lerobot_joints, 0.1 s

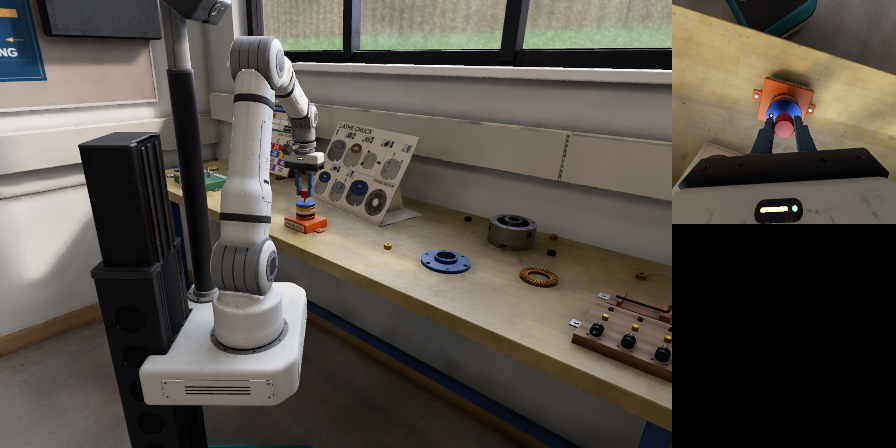R joints -79 15 104 0 61 -167, 150 471 975, 0 0 -100, -92 40 0, 27. Torso joints 397. Base. Camera 244 -782 1357, 0 93 -36, 100 0 1
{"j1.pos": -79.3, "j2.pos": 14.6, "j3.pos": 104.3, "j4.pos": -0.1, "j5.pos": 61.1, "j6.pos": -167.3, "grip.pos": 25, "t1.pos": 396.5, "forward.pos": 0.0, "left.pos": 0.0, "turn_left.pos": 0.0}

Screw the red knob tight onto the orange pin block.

{"j1.pos": -79.3, "j2.pos": 15.1, "j3.pos": 105.1, "j4.pos": -0.1, "j5.pos": 59.8, "j6.pos": -167.3, "grip.pos": 16, "t1.pos": 396.6, "forward.pos": 0.0, "left.pos": 0.1, "turn_left.pos": 0.0}
